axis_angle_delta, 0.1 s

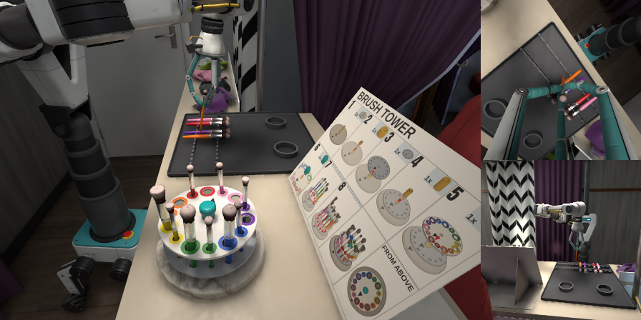R 482 -33 162, -15 -2 -99, -48 88 5, 4, tips 0 -5 199, 13 8 199, -4 3 199. Base. Camera 636 -796 466, -5 83 -56, 100 6 0

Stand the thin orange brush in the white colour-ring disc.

position: -0.2 -4.3 2.1; rotation: 0.21 -0.30 0.93 3.8; gripper: 0.0; thumb: 0.0 0.4 -0.1; index: -0.4 -0.2 -0.1; middle: 0.6 -0.4 -0.2
base: 0.0 0.0 0.0
